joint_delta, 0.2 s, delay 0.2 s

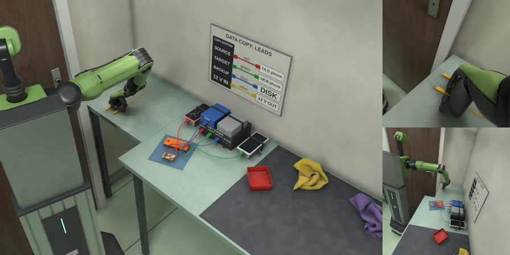R joints -54 102 85 31 86, 385 -461 5, -9 18 -98, 89 46 0, 8, tips 18 30 107, 18 63 108, 7 43 74, -10 40 66. Torso joints 653. Base. Camera -1226 84 1305, 65 -40 -65, -52 -86 1

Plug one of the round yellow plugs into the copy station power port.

R502486526437488500t500501500m500500500r500500500 T499 B500500500
